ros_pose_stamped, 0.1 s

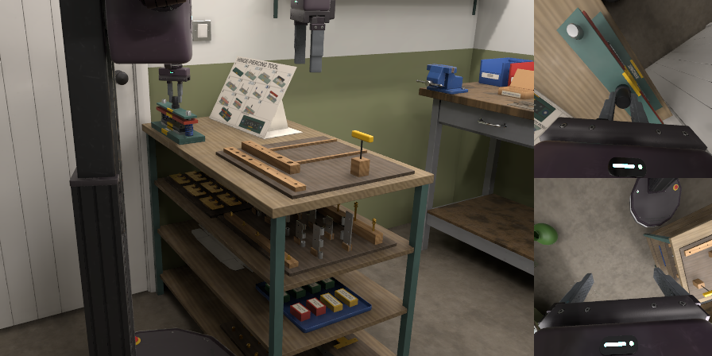R 337 -371 1235, 0 0 -100, 0 100 0, 110. L 99 735 958, 0 0 -100, -94 35 0, 24. Base. Camera 80 -1381 1361, 17 93 -33, 98 -17 1
right_pose: {position: {x: 0.3373, y: -0.3712, z: 1.2349}, orientation: {x: 0.002, y: -1.000, z: -0.002, w: 0.000}}
right_gripper: {position: 0.1096}
left_pose: {position: {x: 0.0994, y: 0.7346, z: 0.9576}, orientation: {x: 0.570, y: -0.822, z: 0.000, w: 0.001}}
left_gripper: {position: 0.0242}
base: {forward: 0.0000, left: 0.0000, turn_left: 0.000}

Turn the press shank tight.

right_pose: {position: {x: 0.3366, y: -0.3713, z: 1.2351}, orientation: {x: 0.002, y: -1.000, z: -0.002, w: 0.000}}
left_pose: {position: {x: 0.0979, y: 0.7344, z: 0.9567}, orientation: {x: 0.344, y: -0.939, z: 0.000, w: 0.001}}
left_gripper: {position: 0.0003}
